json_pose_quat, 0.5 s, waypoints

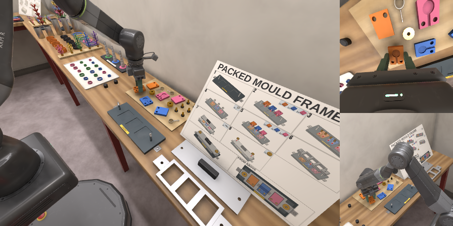R 600 38 42, 0 0 -100, -47 -88 0, 40. Camera 193 -479 482, 57 44 -69, 63 -78 2
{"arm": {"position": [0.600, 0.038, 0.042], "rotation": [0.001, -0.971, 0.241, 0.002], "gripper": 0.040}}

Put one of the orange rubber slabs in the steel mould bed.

{"arm": {"position": [0.519, -0.005, 0.078], "rotation": [0.002, -0.988, 0.154, 0.000], "gripper": 0.030}}
